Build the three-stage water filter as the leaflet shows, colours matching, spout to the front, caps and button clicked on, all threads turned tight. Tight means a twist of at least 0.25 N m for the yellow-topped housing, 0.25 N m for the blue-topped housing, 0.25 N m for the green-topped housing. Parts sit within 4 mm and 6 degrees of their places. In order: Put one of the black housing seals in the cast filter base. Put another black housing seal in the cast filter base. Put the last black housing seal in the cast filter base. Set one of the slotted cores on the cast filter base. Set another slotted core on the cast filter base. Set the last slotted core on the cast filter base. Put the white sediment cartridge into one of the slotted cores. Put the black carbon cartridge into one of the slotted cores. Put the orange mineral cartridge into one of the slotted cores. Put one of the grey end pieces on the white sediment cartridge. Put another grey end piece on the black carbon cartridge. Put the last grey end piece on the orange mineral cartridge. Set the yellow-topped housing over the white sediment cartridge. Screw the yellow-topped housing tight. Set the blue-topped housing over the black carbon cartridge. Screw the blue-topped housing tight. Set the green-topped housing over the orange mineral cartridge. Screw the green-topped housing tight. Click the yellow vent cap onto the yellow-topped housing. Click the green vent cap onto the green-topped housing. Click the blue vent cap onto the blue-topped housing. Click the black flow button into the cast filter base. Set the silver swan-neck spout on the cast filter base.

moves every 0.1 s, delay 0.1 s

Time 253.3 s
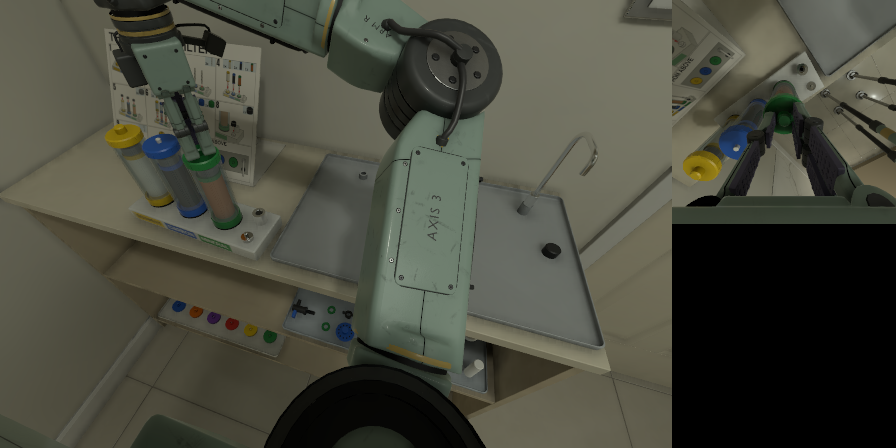C549 R444564347500600500555500417026e525533321 E518549

hold
hold
R504488501500497500500
R509478503500491500500
R521478507500480500500
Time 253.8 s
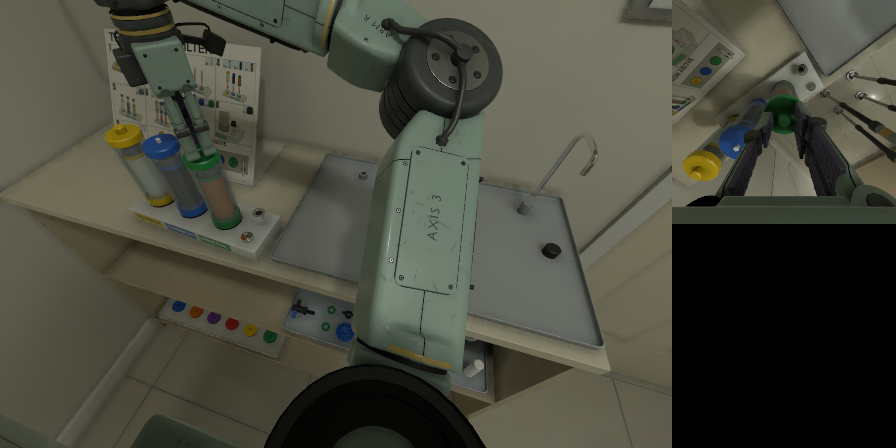C549 R444563347500600500556500417028e525532321 E518549

R533488512500468500504
R543502516500459500500
R548513517500454500500e536519497
R550519518500451500500e539516492
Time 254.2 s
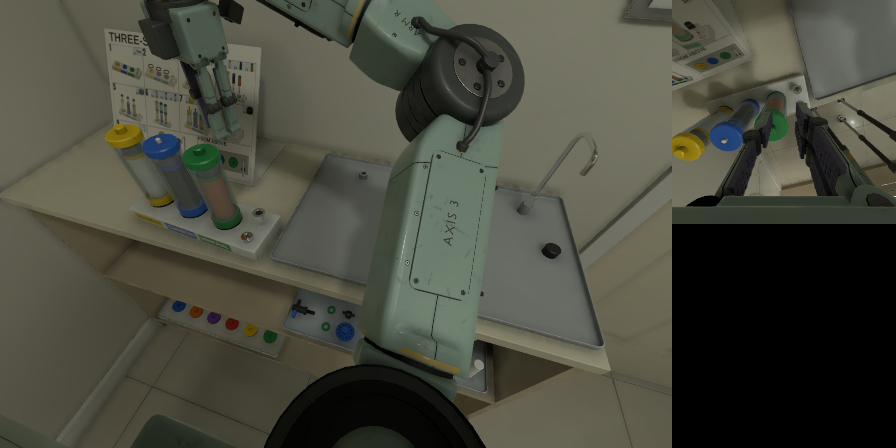C549 R456557352499600500584501446032e532535320 E518549

R551520518500450499500e538510487
R551520518500450499500e537507484
R551520518500450500500e535506482
R550520517500450500500e532510484
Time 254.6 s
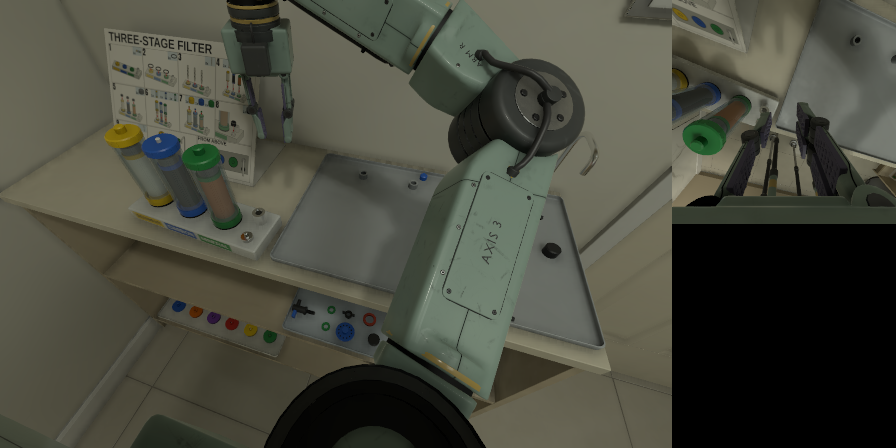C549 R476565359500600500599500512032e547540316 E518549

R549520517500451500500e528508483
R549520518500451500500e526507483
R550520518500451500500e523506484
R550520518501450500500e521509486
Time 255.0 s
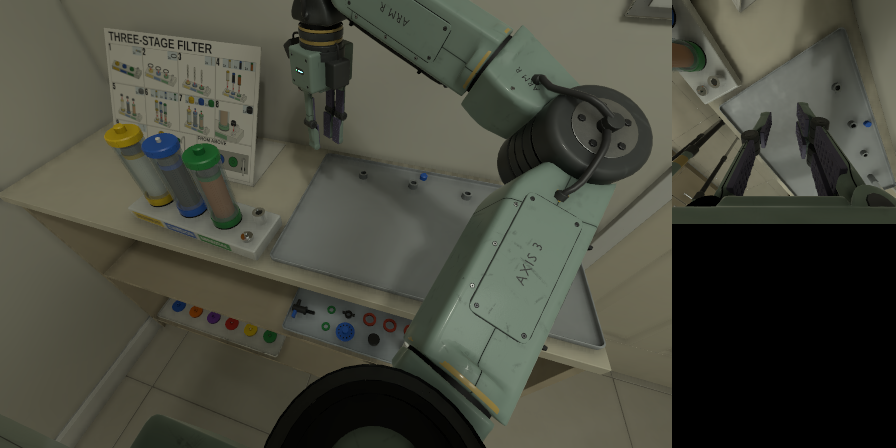C549 R497573366499600499569501573032e559543309 E518549

R549520517501451499500e519508486
R549520517501451499500e516512490
R549519517500451500500e514507489
R551520518500450500500e512509491
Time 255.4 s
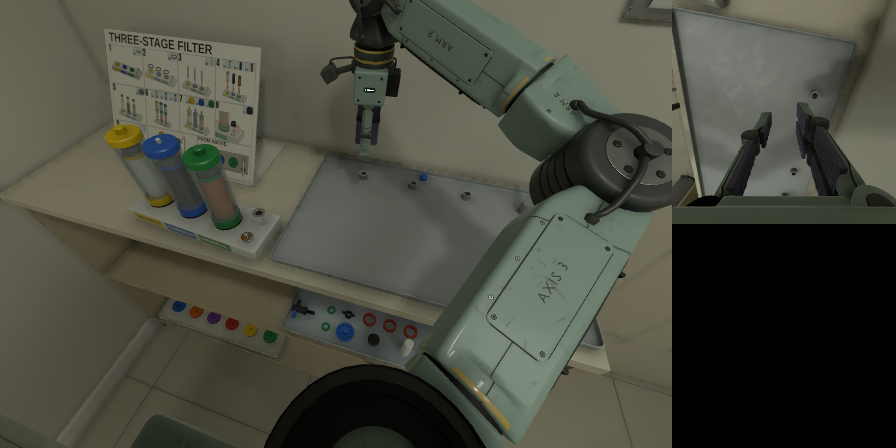C549 R517582374500600500506500600032e567547304 E518549

R550519518501451500500e510509493
R549520517501451500500e508507494
R549520517501451499500e506507497
R545520516501455499500
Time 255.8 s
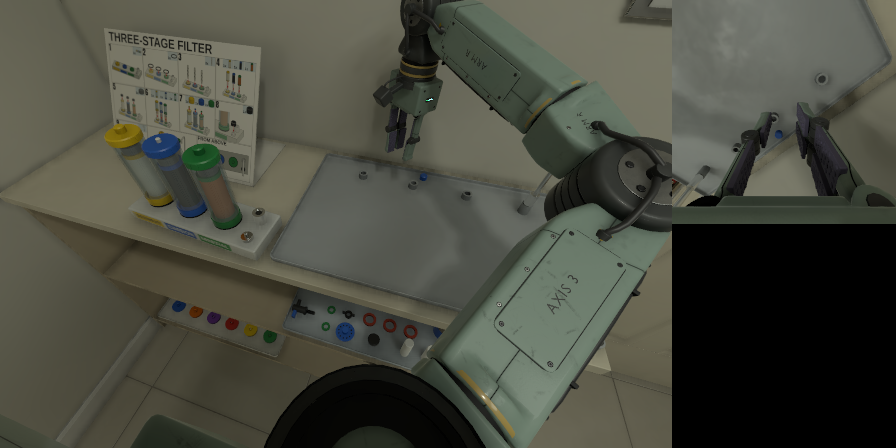C549 R537590381499600499441500581032e572551300 E518549

R537520513501462499500
R525521509500474500500
R512519505500487500500
R503513502500495499500
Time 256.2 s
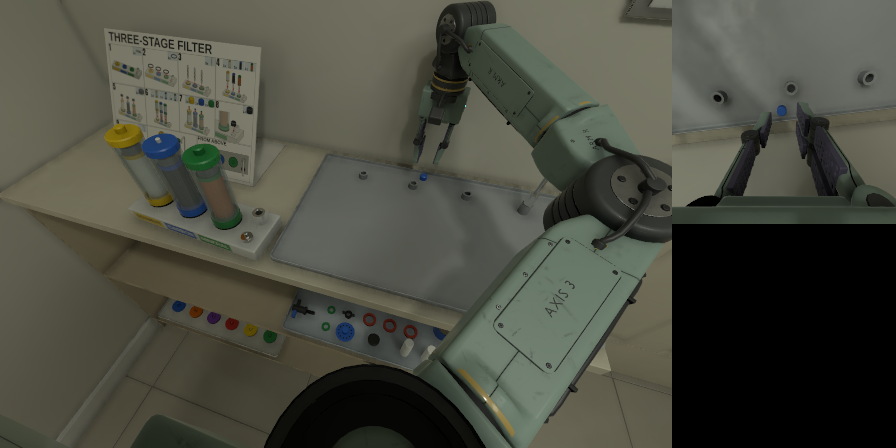C549 R553598386500600500408500540032e574556300 E518549

hold
hold
hold
R500508500
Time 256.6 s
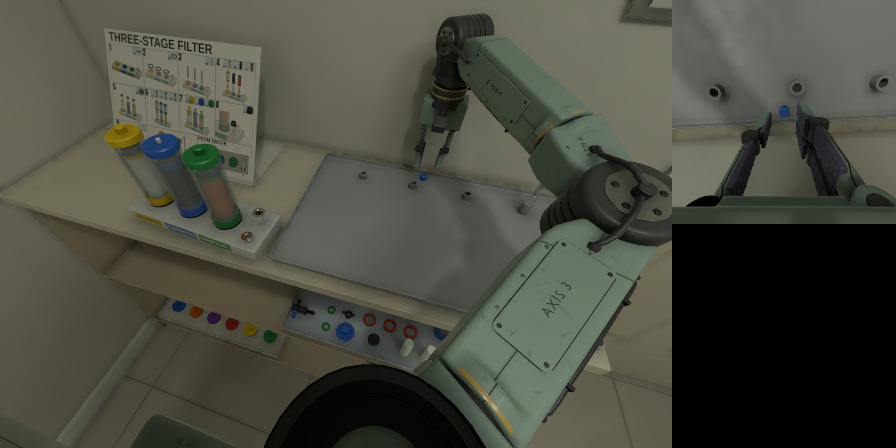C549 R554602387500600499407501536032e574558301 E518549

R500517500
R500523500
R500521500
R500518500
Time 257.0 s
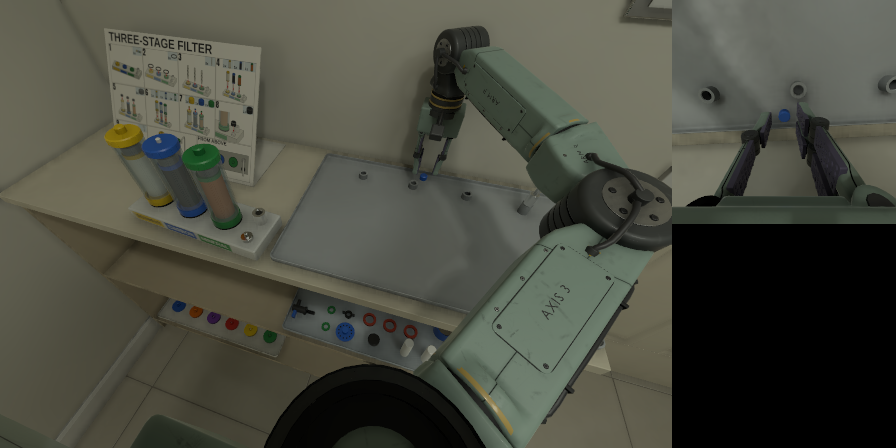C549 R554606387500600499407501536032e575560300 E518549

R500513500
R500507500
hold
R500500501
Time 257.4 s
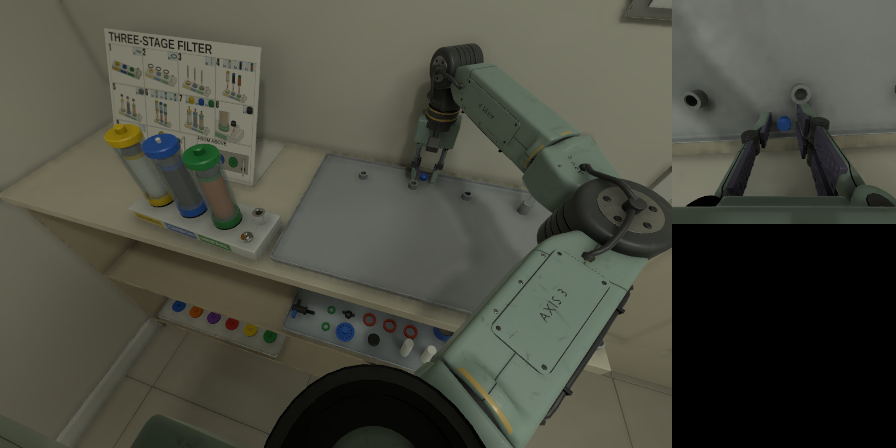C549 R554613387500600499407501536032e576563300 E518549

R500500501500500500476
hold
hold
hold
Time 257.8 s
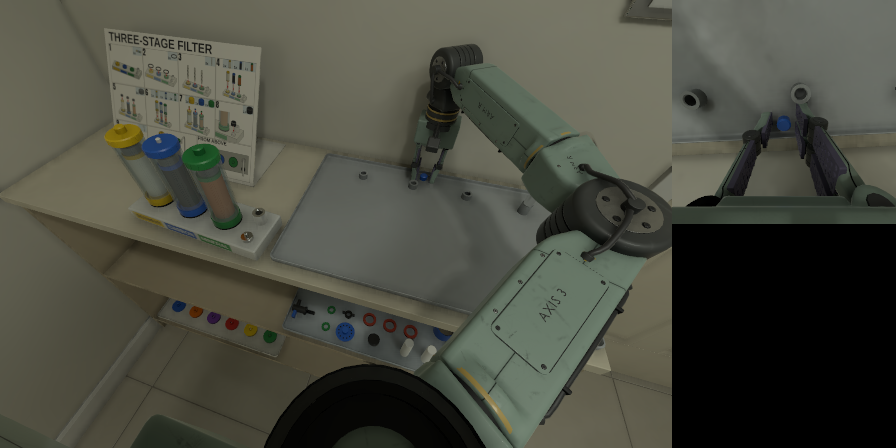C549 R554613387500600500407501536027e575563300 E518549

hold
hold
hold
hold
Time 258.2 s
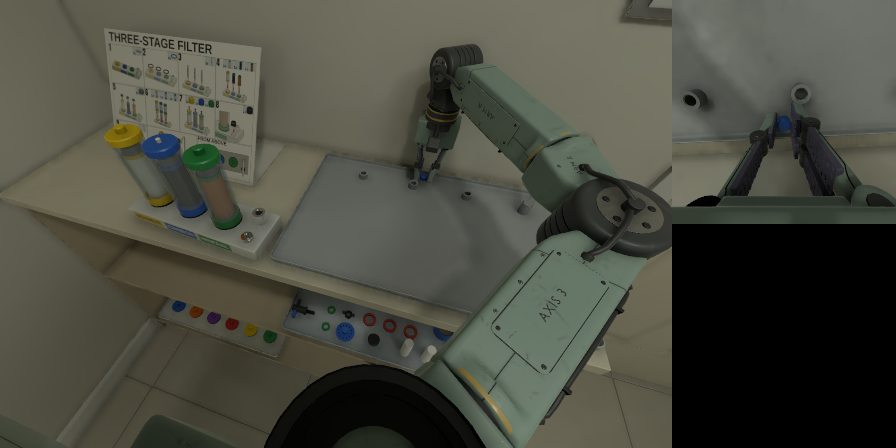C549 R554613387500600500407501536017e575563300 E518549

R499489499
R496478499
R485469496
R471469493
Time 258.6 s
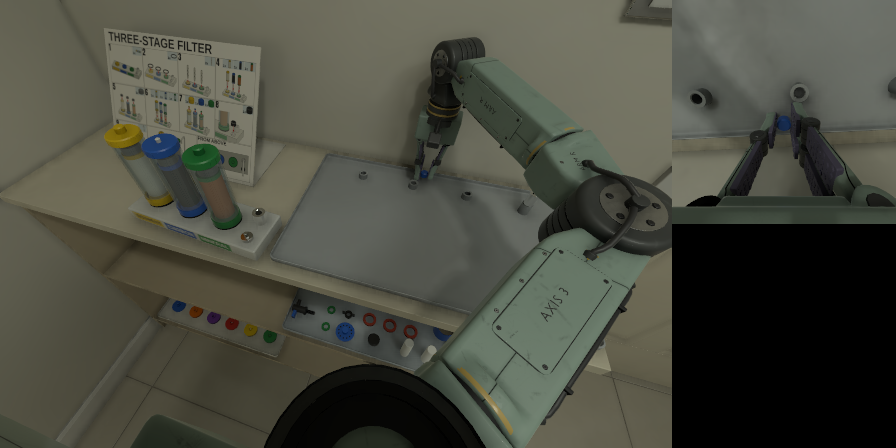C549 R554609387500600500407501536017e575561300 E518549

R457470489500500500500
R445472487
R440473485
R439474485
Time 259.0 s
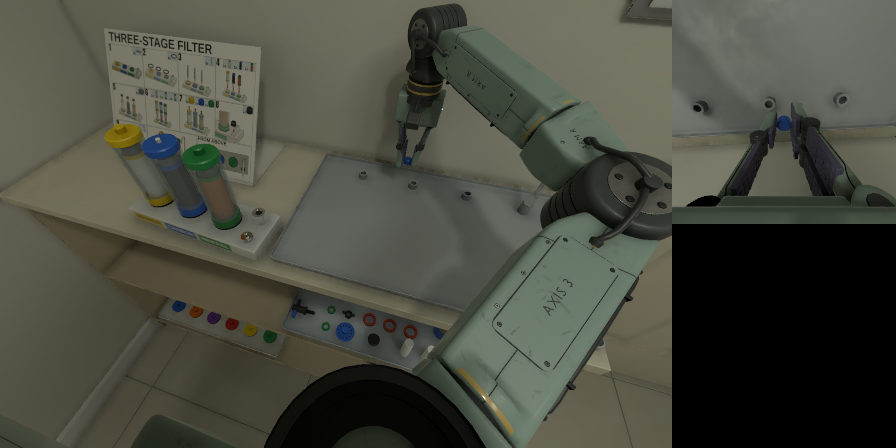C549 R538596383501600500407500536017e572554301 E518549

R439474485
R440474485
R439474485
R439474485500501500500
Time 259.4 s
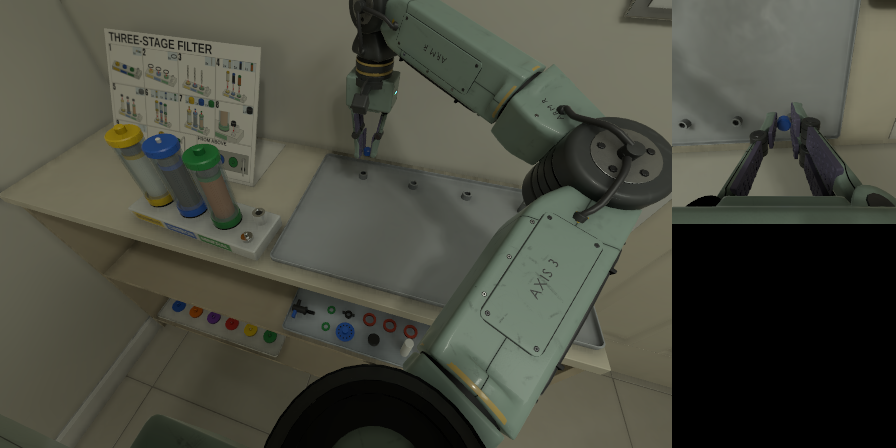C549 R513586376501600500407501536017e565548306 E518549

R440474485
R439474485
R440474485500500501500
R439474485
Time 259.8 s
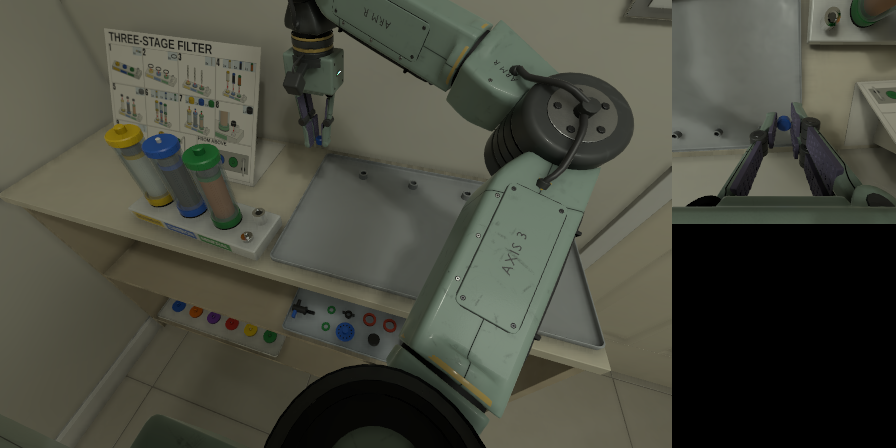C549 R491576371501600500407501537017e552540313 E518549

R440474485
R439475485
R438477485
R437480484
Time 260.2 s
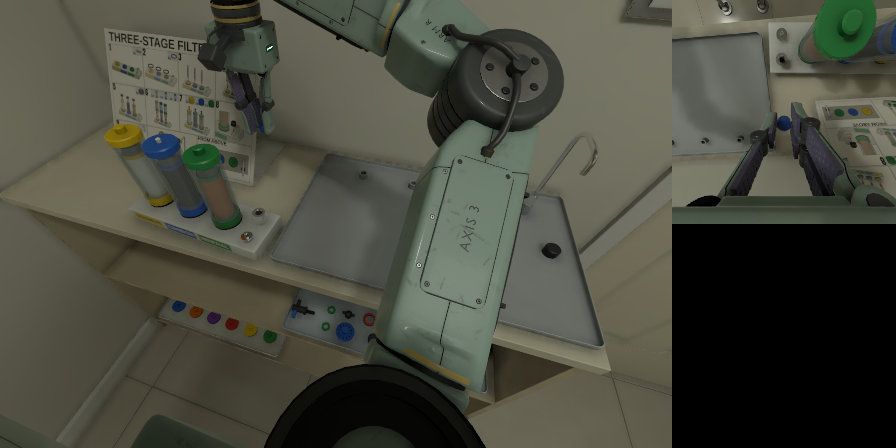C549 R463564364501600500407501537017e535533318 E518549

R436485484
R439490485
R443495486
R454500488
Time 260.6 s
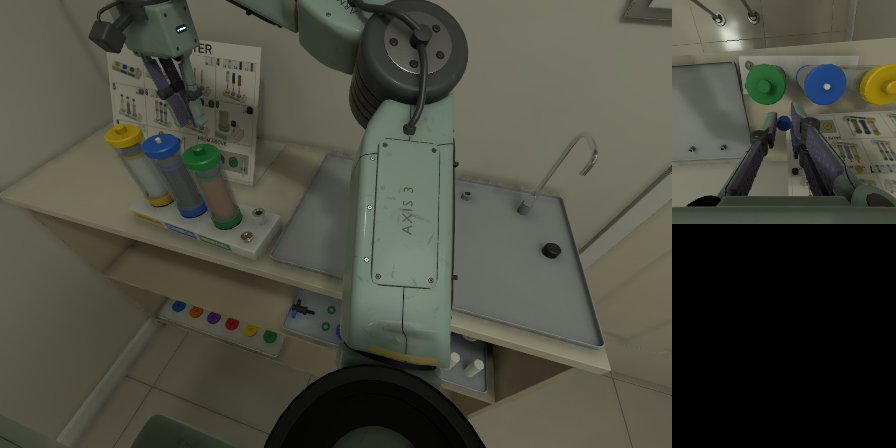C549 R437558357501600500407501537017e513529321 E518549

R470507493
R484511496500501501500
R494509499
hold
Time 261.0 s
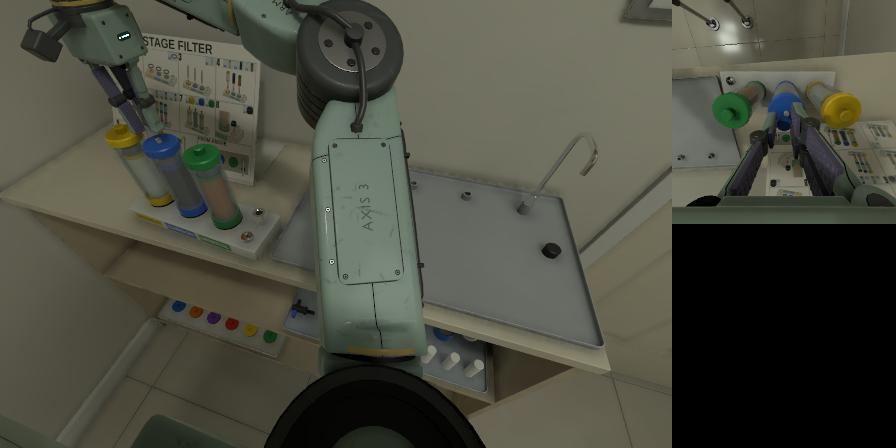C549 R424559354500600500407500537017e502529321 E518549

hold
R500500500
R500501500
R500506500
R500510500
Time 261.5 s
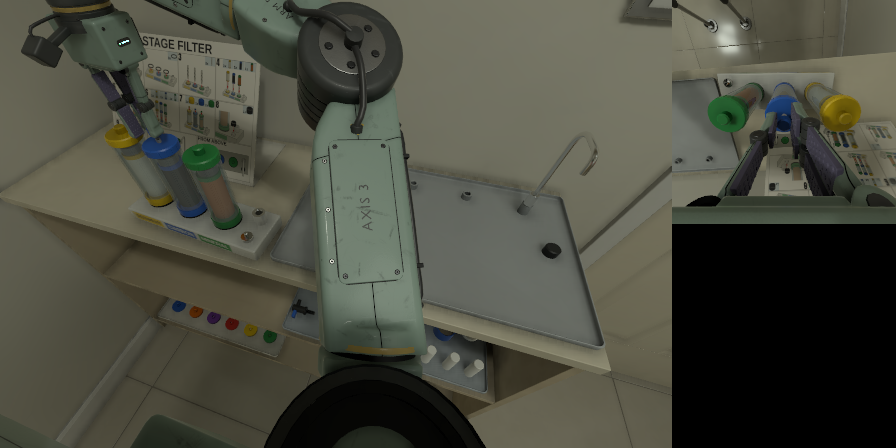C549 R423560353500600500407500538017e502530322 E518549

R500511500
R500510500
R500509500
R500508500
